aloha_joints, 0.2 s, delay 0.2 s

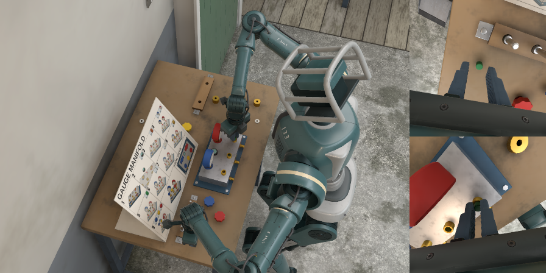R joints 102 27 -113 126 -92 70 -53, 314 -74 76, 0 0 -100, -49 -87 0, 10. L joints 98 80 -118 122 -100 73 -132, 340 351 39, 0 0 -100, 8 -100 0, 28. Torso joints 386. Base. Camera 80 984 1784, 17 -51 -85, -95 -30 -1
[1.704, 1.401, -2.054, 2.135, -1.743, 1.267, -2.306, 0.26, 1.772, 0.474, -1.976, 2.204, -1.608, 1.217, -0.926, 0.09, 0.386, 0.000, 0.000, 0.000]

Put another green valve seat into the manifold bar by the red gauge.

[1.704, 1.400, -2.054, 2.135, -1.743, 1.267, -2.307, 0.26, 1.765, 0.472, -1.981, 2.200, -1.618, 1.213, -0.924, 0.00, 0.386, 0.000, 0.000, 0.000]
